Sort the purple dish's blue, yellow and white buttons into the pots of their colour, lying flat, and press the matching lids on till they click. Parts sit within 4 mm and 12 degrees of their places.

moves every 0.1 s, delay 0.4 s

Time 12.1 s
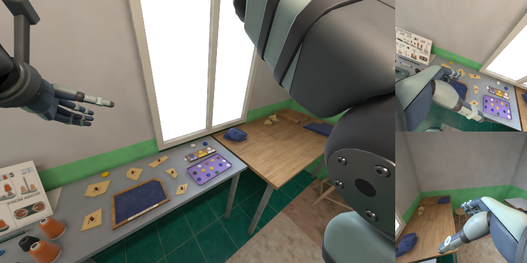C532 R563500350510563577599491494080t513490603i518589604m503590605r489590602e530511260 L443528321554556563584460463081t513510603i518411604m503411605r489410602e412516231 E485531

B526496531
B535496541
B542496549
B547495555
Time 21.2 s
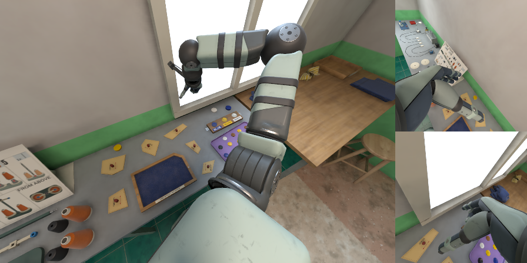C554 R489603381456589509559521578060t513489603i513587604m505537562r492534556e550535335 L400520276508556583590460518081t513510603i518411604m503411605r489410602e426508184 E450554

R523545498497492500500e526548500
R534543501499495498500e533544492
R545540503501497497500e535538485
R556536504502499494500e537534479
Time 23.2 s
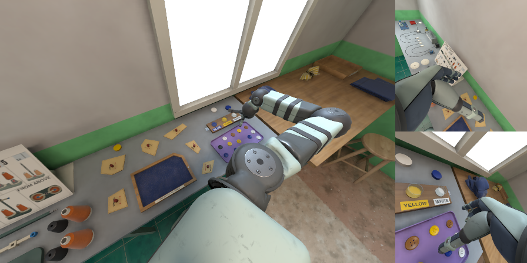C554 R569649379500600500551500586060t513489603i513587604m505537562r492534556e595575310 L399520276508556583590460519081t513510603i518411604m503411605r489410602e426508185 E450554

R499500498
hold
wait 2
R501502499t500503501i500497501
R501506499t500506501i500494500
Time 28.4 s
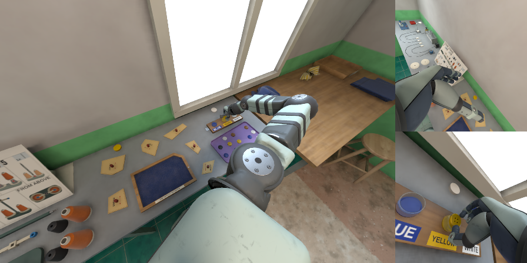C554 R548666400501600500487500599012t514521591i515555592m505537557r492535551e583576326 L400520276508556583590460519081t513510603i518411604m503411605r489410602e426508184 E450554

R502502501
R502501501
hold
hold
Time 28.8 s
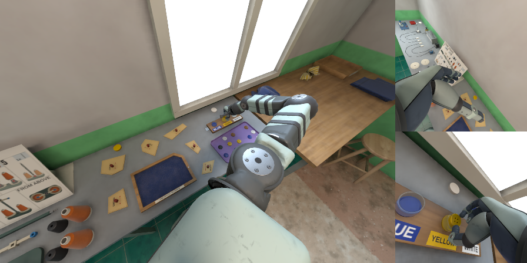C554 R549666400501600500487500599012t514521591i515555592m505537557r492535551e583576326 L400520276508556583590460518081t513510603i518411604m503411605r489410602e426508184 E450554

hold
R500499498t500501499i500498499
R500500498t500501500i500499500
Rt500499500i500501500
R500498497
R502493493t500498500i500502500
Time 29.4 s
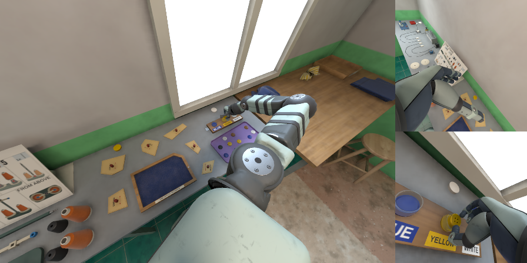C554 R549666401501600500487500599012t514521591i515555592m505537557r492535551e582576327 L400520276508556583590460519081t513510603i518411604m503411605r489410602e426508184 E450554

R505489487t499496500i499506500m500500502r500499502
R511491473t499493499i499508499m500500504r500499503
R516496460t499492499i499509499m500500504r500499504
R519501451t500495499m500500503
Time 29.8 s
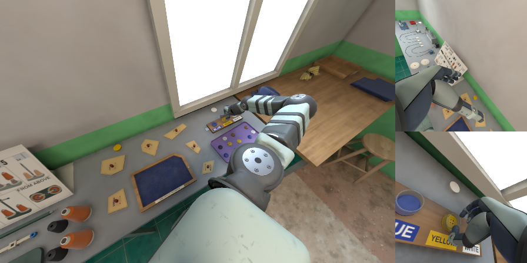C554 R549666400501600500487500599013t514520591i515555592m505537557r492535551e583576326 L400520276508556583590460519081t513510603i518411604m503411605r489410602e426508184 E450554

R519502449t500499500m500500502r500500502
R520502448499501501500
R520503450
R518509455
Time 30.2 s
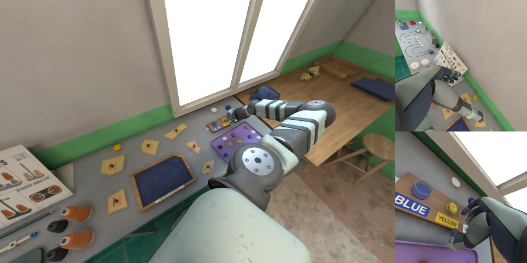C554 R554664388501600501487499599025t513513591i514564591m505536561r492534554e590575317 L400520276508556583590460519081t513510603i518411604m503411605r489410602e426508184 E450554

R515515462
R510518473
R506516484
R502509493
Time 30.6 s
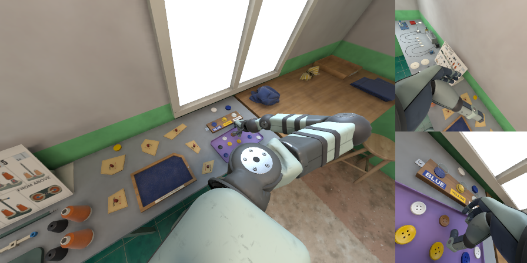C554 R562666367500600500488500599026t513513591i513566591m505536562r492534555e599572301 L399520276508556583590460519081t513510603i518411604m503411605r489410602e426508185 E450554

hold
R500500499
hold
R500500499t500502500i500498500
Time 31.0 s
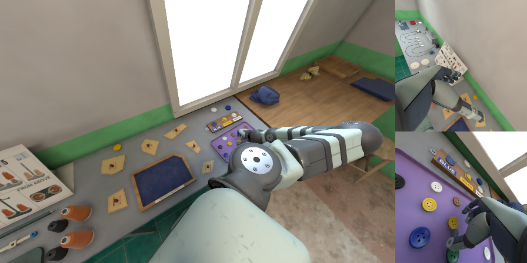C554 R565673357500600500488500599026t513513591i513566591m505536562r492534555e601573295 L399520276508556583590460519081t513510603i518411604m503411605r489410602e425508185 E450554

R499503500t501505500i501495500
R499507500
R499507500i500495500
R500505499i500495500
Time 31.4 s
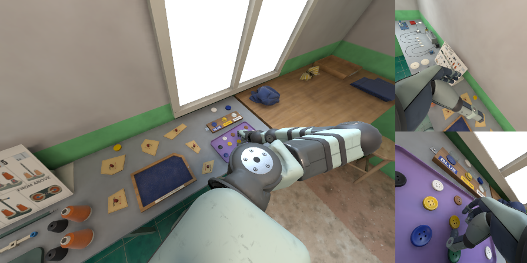C554 R565673357500600500488500599026t513513591i513566591m505536562r492534555e601573295 L399520276508556583590460519081t513510603i518411604m503411605r489410602e426508185 E450554

R500502499i500495500
Rt500501500i501495500
Rt500503500i500495501
Rt500504500i500495501
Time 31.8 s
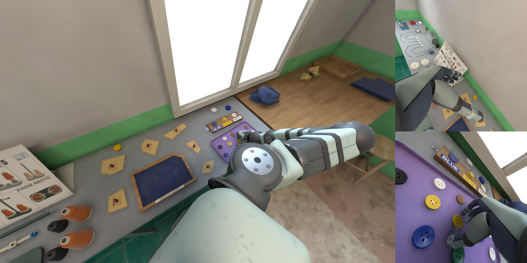C554 R565676358500600500488500599018t514517591i514560591m505536562r492534555e600574296 L399520276508556583590460519081t513510603i518411604m503411605r489410602e426508185 E450554

Rt500502500i500499500
R500499499t500502499i500498498m500500499
R500495499t501504498i501496497m500500497r500500497
R499489501t500503498
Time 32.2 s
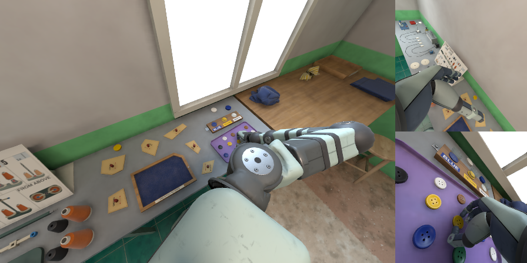C554 R565676358500600500488500599014t514519591i514555592m505536562r492534555e600575297 L399520276508556583590460519081t513510603i518411604m503411605r489410602e426508185 E450554

R497479505t500504498i501494498m500500497
R495472511m500500497r500500498
R490472522i501494498r500500498
R486477533m500500497r500500498
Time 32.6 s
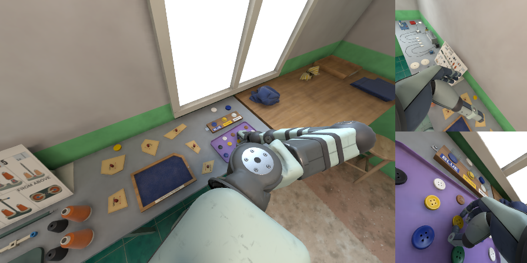C554 R565675358500600500488500599013t514520591i514556592m505536560r492534554e600574297 L399520276508556583590460519081t513510603i518411604m503411605r489410602e426508185 E450554

R482487542500499500500
R481496546m500500498r500501498
R480500547
R480500546
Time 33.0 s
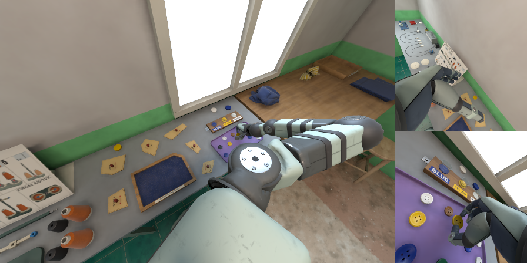C554 R562665365500600500488500599013t515521591i514556592m505536557r492534551e600570297 L399520276508556583590460518081t513510603i518411604m503411605r489410602e425508185 E450554

R481500543
R484502538501499499500
R489505527
R493508516
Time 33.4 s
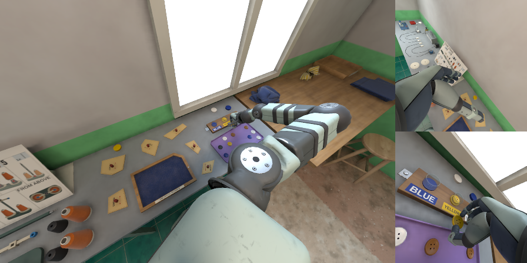C554 R555663384500600499487501599013t515521591i515556592m505536555r492535549e594572311 L399520276508556583590460519081t513510603i518411604m503411605r489410602e426508184 E450554

R497506507
hold
hold
hold
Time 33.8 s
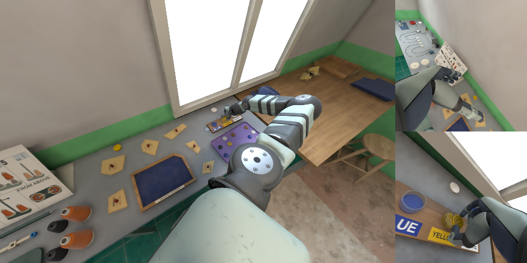C554 R549665399500600500487500599013t515521591i515556592m505536555r492535549e585575324 L399520276508556583590460519081t513510603i518411604m503411605r489410602e426508184 E450554

R499500498
R497501498
hold
hold
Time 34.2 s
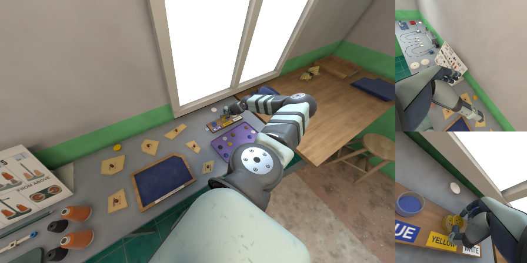C554 R548666400500600500487500599013t515521591i515556592m505536555r492535549e582576327 L400520276508556583590460518081t513510603i518411604m503411605r489410602e426508184 E450554

hold
hold
hold
Rt499502499i501495498m500501499r500501499
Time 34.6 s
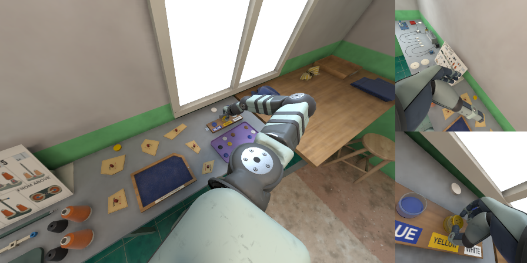C554 R548667400500600500487500599013t515521591i515556592m505536555r492535549e582576327 L399520276508556583590460519081t513510603i518411604m503411605r489410602e426508184 E450554

R500500499t500501500i500498500m500501500r500500499
Rt500499500i500501500m500499500r500499500
R500498497m500499501r500499501
R501493493t500498500i500502500r500500501
R501488486500501500500t499497500i499505500m500500503r500500502
R502491471t499494500i499507499m500500505r500500504
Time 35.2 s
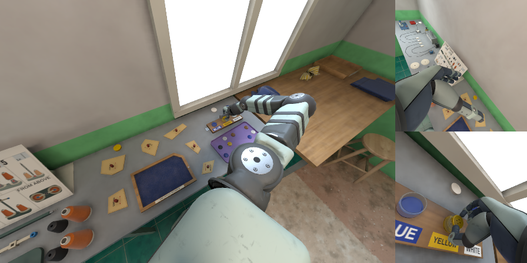C554 R548667400500600500487500599013t514521591i515556592m505537554r492535548e582576327 L400520276508556583590460519081t513510603i518411604m503411605r489410602e426508184 E450554

R503497456500501501500t499493500i499508499m500500505r500499505
R504501447500501501500m500500504
R504501444500502500500t500498500r500500503
R503501445m500501502
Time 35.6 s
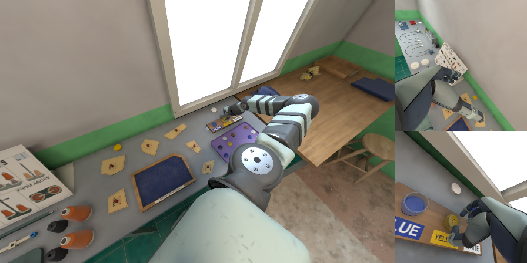C554 R548665397500600500487500599015t514519591i514558592m505536556r492535549e584576325 L400520276508556583590460519081t513510603i518411604m503411605r489410602e426508184 E450554

R503503446500501500500r500500501
R503509450
R503515457500501500500
R503518471
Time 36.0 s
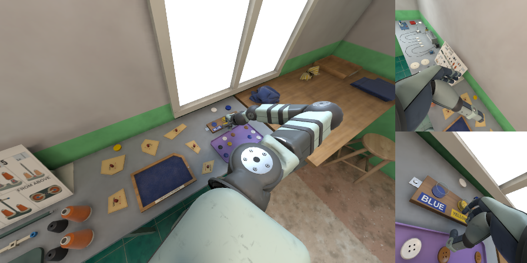C554 R549664378500600500489500599026t513512591i513566591m505536561r492534554e593573313 L400520276508556583590460518081t513510603i518411604m503411605r489410602e426508184 E450554

R502517483
R501510493
R500503497
hold
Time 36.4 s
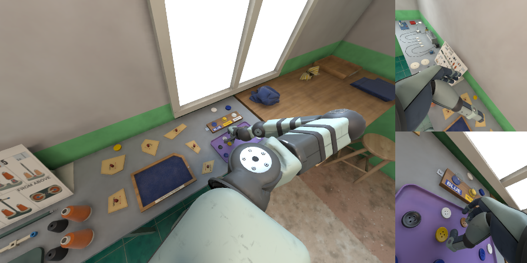C554 R550668358500600500490500600026t514513591i513566591m505537562r492534555e598572304 L399520276508556583590460519081t513510603i518411604m503411605r489410602e426508185 E450554

hold
R499503499t500502499i500498500
R499507499t500505499i500495500
R500507499
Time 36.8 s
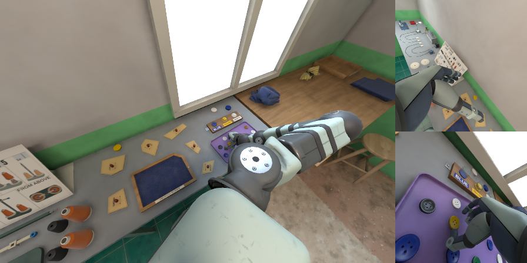C554 R550673353500600500491500600026t514513591i513566591m505537562r492534555e597573305 L399520276508556583590460519081t513510603i518411604m503411605r489410602e426508185 E450554

R500504499i500495500
R500502499i500495500
Ri500495500
Rt501502500i501495500
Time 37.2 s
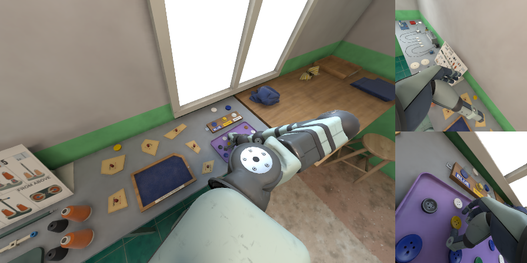C554 R550675353500600500490500600024t514514590i513564591m505537562r492534555e597574306 L399520276508556583590460519081t513510603i518411604m503411605r489410602e426508185 E450554

Rt501503500i501495500
Rt501504500i501495500
Rt500501500i500499500
R500495499t500502500i500498499m500500499r500500499
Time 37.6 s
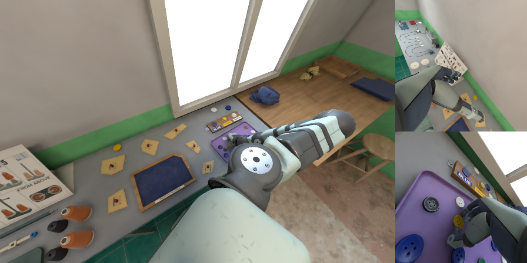C554 R550676354500600500491500600017t513518590i514558591m505537562r492534555e596575307 L399520276508556583590460519081t513510603i518411604m503411605r489410602e426508185 E450554

R500489501t500504499i501496498m500500497r500500497
R499479506t500503499
R499471513500499500500t500504498i501494498m500500497
R499471525t500503498i500495498m500500497r500500498
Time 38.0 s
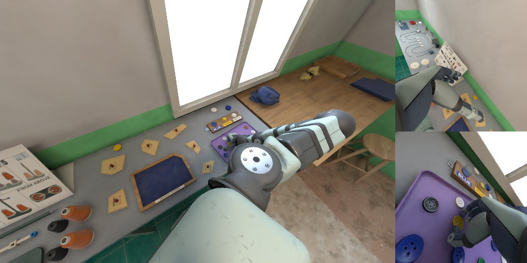C554 R550676354500600500491500600014t514519591i515555592m505537562r492534555e596575307 L399520276508556583590460519081t513510603i518411604m503411605r489410602e426508185 E450554

R498477537500499500500t500502499i500496499
R497487546500499500500m500500498r500501498
R497496550500499500500
R497500552500499500500i501495498
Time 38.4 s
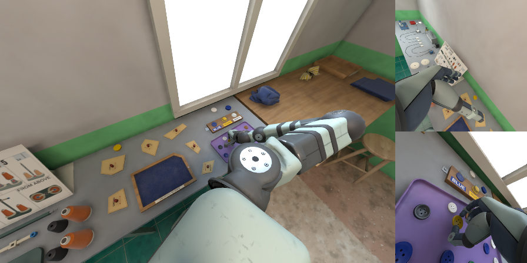C554 R549668357500600500490500600013t514520591i515556592m505537559r492534553e598571304 L399520276508556583590460519081t513510603i518411604m503411605r489410602e426508185 E450554

R497500551500499500500
R496500548
R497502541501499500500
R498506531
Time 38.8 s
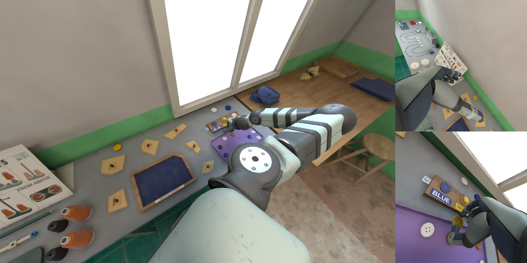C554 R549663375500600500489500599013t515520591i514556593m505537557r492535551e594572311 L399520276508556583590460519081t513510603i518411604m503411605r489410602e426508185 E450554

R500508518
R500506508
hold
hold
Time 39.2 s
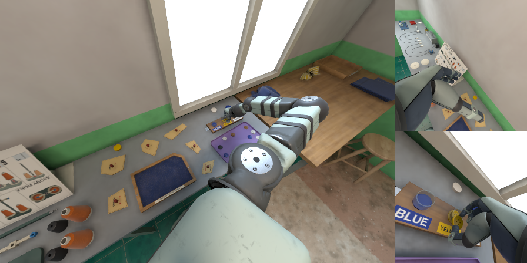C554 R548663395500600500487500599013t515520591i515556592m505537557r492535550e586575323 L399520276508556583590460519081t513510603i518411604m503411605r489410602e426508184 E450554

hold
R500500498i500497499
R499502498t500501500i500499500
Rt500499500i500501500
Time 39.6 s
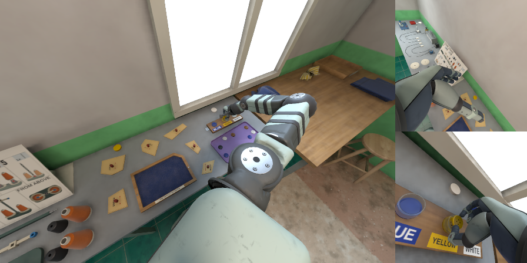C554 R548666400500600500487500599013t515520591i515556592m505537557r492535550e582576327 L400520276508556583590460519081t513510603i518411604m503411605r489410602e426508184 E450554

R501499498
R505492494500499500500t500498500i500502500
R511488489t499497500i499505500m500500502r500499502
R523491478t499494499i499507499m500500504r500499503
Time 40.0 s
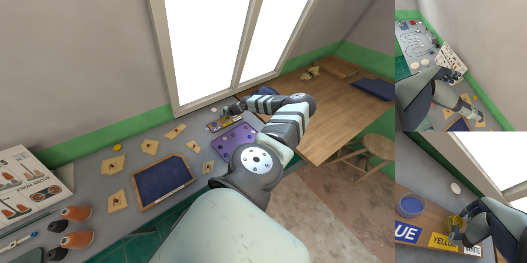C554 R548667400500600500487500599013t515520591i514556593m505537557r492535550e582576327 L400520276508556583590460519081t513510603i518411604m503411605r489410602e426508184 E450554

R534497468t498492500i499509499m500500504r500499504
R540501462500499500500t499495499i499506499m500500504r500500503
R542501460r500500502
R542501460500499500500
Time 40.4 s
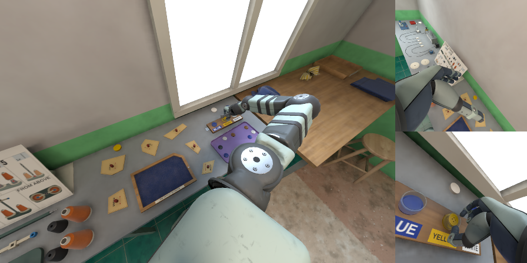C554 R550665398500600500486500599016t514519591i514558593m505537557r492535551e585575324 L400520276508556583590460519081t513510603i518411604m503411605r489410602e426508184 E450554

R541503461r500500501
R537509464500499500500
R534515468
R524518478
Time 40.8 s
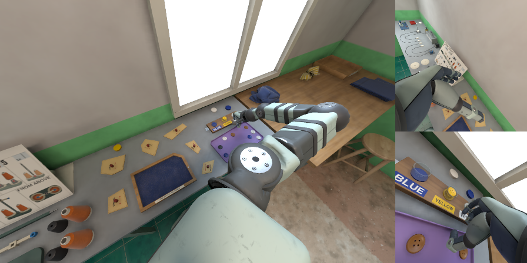C554 R565664384500600500485500599027t513512591i513566592m505537562r492534555e595572310 L400520276508556583590460518081t513510603i518411604m503411605r489410602e425508184 E450554

R514516487
R505510494
hold
hold
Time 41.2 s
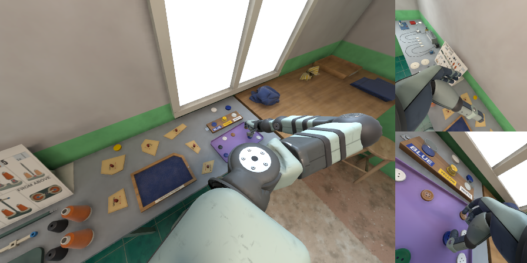C554 R580668369500600500484500599027t513512590i513566592m505537562r492534555e600569298 L399520276508556583590460518081t513510603i518411604m503411605r489410602e425508185 E450554

hold
R499503499t500501500i500498500
R499507499t501504500i501495500
R500507500
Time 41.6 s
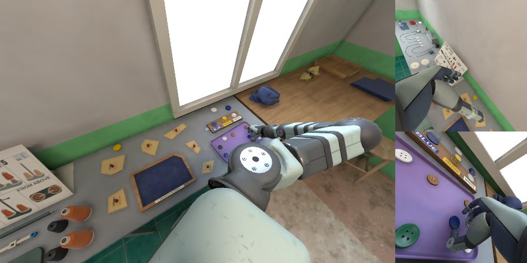C554 R584673365500600500484500599027t513512590i513566592m505537562r492534555e600571296 L399520276508556583590460519081t513510603i518411604m503411605r489410602e425508185 E450554

R500505499t501504500i501495500
R500502499i500495500
Rt500502500i500495500
Rt500502500i500495500
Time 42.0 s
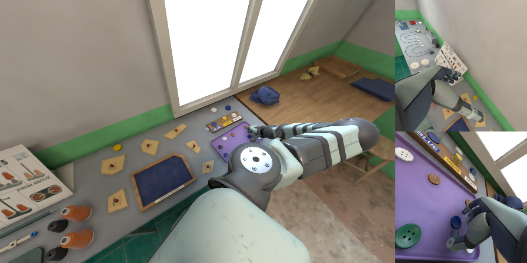C554 R584675366500600500484500599025t513513590i513565592m505537562r492534555e600572297 L399520276508556583590460518081t513510603i518411604m503411605r489410602e425508185 E450554

Rt500503500i501495500
Rt501504500i501495500
R500498499t501504500i501495500
R499494499t500501500i500498499
